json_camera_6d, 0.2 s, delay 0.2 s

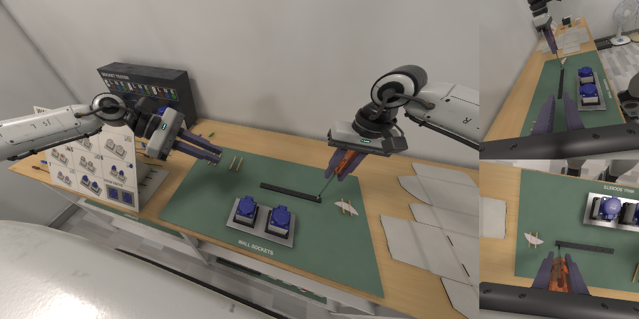R 282 45 475, 0 68 74, -95 -22 21, 25. L -67 -13 461, 83 37 41, -12 84 -52, 20. Base. Camera 546, 0 -68 -74
{"right": {"position": [0.282, 0.045, 0.475], "rotation": [-0.303, 0.703, -0.643, -0.953, -0.221, 0.207], "gripper": 0.025}, "left": {"position": [-0.067, -0.013, 0.461], "rotation": [0.537, -0.386, -0.750, -0.122, 0.844, -0.522], "gripper": 0.020}, "base": [0.000, 0.000, 0.000]}

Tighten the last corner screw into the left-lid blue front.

{"right": {"position": [0.283, 0.025, 0.454], "rotation": [-0.303, 0.703, -0.643, -0.953, -0.222, 0.207], "gripper": 0.000}, "left": {"position": [-0.067, -0.013, 0.461], "rotation": [0.537, -0.386, -0.750, -0.122, 0.844, -0.522], "gripper": 0.020}, "base": [0.000, 0.000, 0.000]}
